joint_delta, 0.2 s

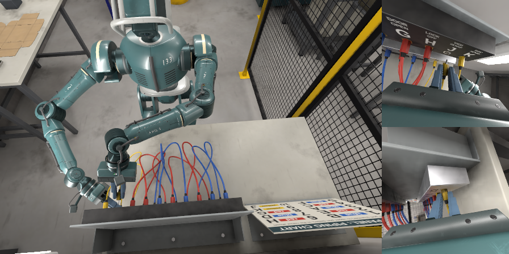R joints 73 48 -87 77 134 -27 10, 639 -173 76, 53 71 -46, 0 -54 -84, 14. L joints 100 -5 -87 59 71 -72 71, 613 -120 227, 56 -19 -81, -1 -97 22, 14. Torso joints 378. Base. Camera 746 132 887, -49 1 -87, 6 100 -2

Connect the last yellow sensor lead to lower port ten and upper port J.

R500504500505500498499486 L498507484517459524527486
